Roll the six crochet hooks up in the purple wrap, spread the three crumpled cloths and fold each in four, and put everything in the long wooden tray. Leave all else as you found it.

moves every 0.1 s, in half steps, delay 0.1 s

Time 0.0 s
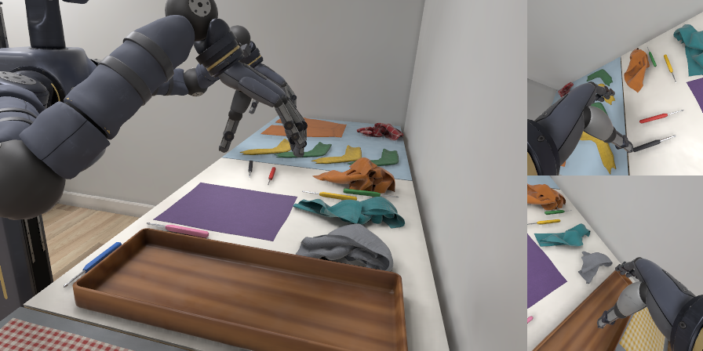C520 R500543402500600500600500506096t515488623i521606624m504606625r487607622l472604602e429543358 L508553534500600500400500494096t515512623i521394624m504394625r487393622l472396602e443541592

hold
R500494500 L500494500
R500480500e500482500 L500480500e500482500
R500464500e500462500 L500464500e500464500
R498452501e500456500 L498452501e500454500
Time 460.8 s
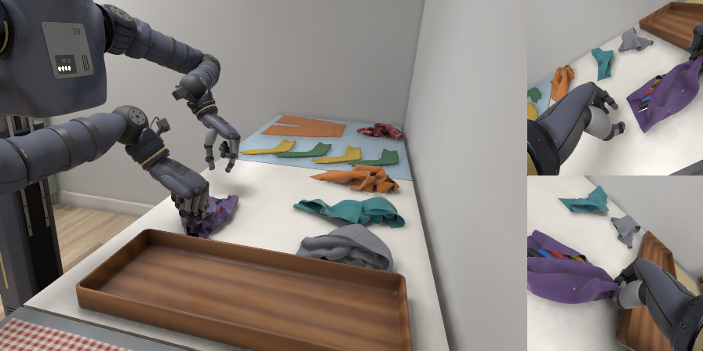C520 R467589426503600505598498478000t516541623i516556625m507545563r490543556l478542551e395546361 L475581485493597477405500532017t515476624i515431626m506456574r490460566l479461560e454528586

hold
hold
hold
hold
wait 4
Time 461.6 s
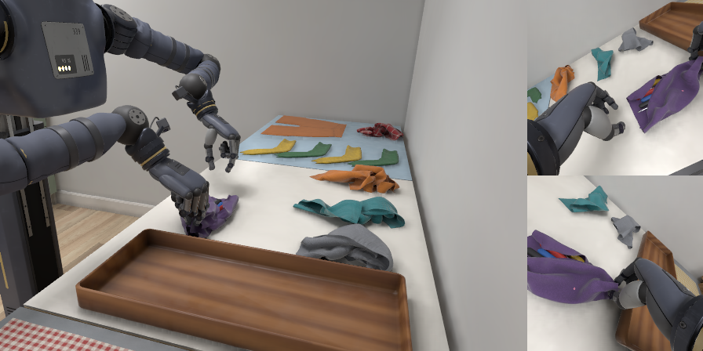C520 R467589426503600505598498478000t516541623i516556625m507545563r490543556l478542551e395546361 L475581485493597477405500532017t515476624i515431626m506456574r490460566l479461560e454528586

hold
hold
hold
hold
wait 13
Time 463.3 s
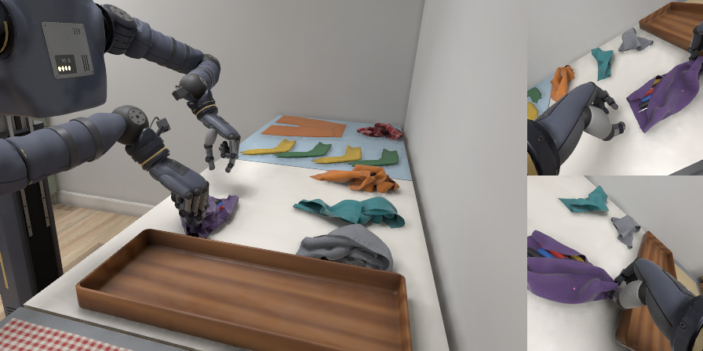C520 R467589426503600505598498478000t516541623i516556625m507545563r490543556l478542551e395546361 L475581485493597477405500532017t515476624i515431626m506456574r490460566l479461560e454528586

hold
hold
hold
hold
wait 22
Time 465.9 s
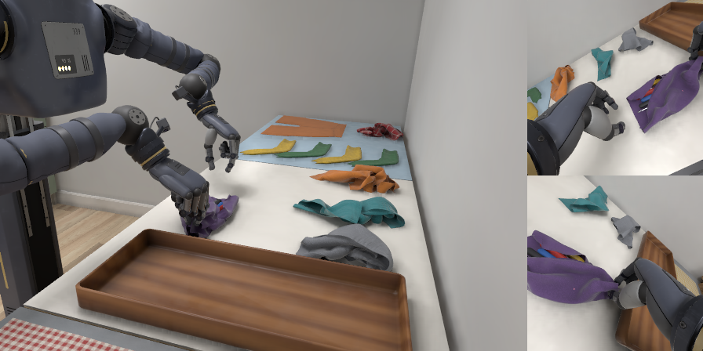C520 R467589426503600505598498478000t516541623i516556625m507545563r490543556l478542551e395546361 L475581485493597477405500532017t515476624i515431626m506456574r490460566l479461560e454528586

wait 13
L497502499t500499500i499501500
L485510487500498500500t501496499i500504499r500500499
L473516473499498498500t501492498i501508498m500500498r500500498l500500498
L469520470498498496500t500499500i500502500m500501500r500500499l500501500
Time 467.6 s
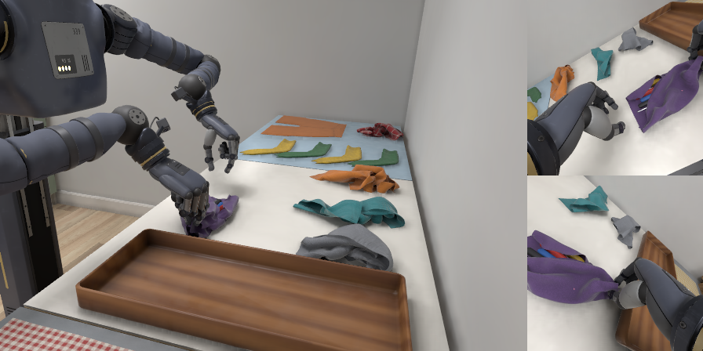C520 R467589426503600505598498478000t516541623i516556625m507545563r490543556l478542551e395546361 L472583483493597477405501531012t515472623i516435625m506456574r490460566l479461559e455532583

L473520473498496496500t500496499i500504499m500500499r500500499l500500499
L477520477t499502501i499499501m500500501r500500501l500500501
L482520484499498498500t500499500i500501500
L488520488t501494499i501506499m500500499r500499499l500500499
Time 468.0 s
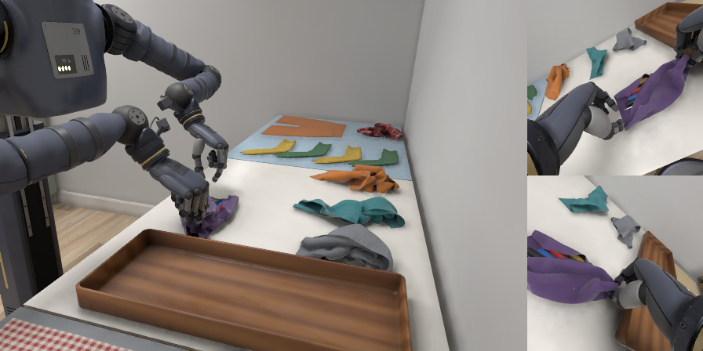C520 R467589426503600505598498478000t516541623i516556625m507545563r490543556l478542551e395546362 L467587477496597476404503529010t515471624i515436625m506457574r490460566l479461559e455539577

L492522491t500500501i500501500m500500501r500500501l500500501
L495522493t501495499i501506498m500500499r500500499l500500499
L496520495t499502501i499497501m500500501r500500501l500500501
L497518497t500497499i500503499m500500499l501500500e499504494
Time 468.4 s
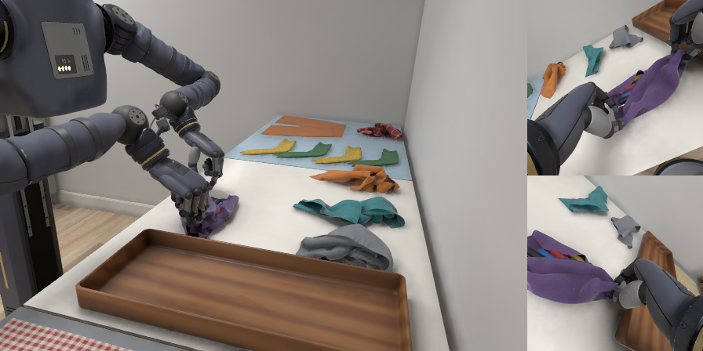C520 R467589426503600505598498478000t516541623i516556625m507545563r490543556l478542551e395546362 L466592476496597476404503529004t516467623i516441624m506457573r490460565l479461559e454542575

L500516500t501492498i501507498m500500497r500500498l500499498
L502516499t500502501i500498501m500500501r500500501l500500501
L500516500i499494502r500500501l500500501
Lt499501501i499498501m500500502r500500501l500501501
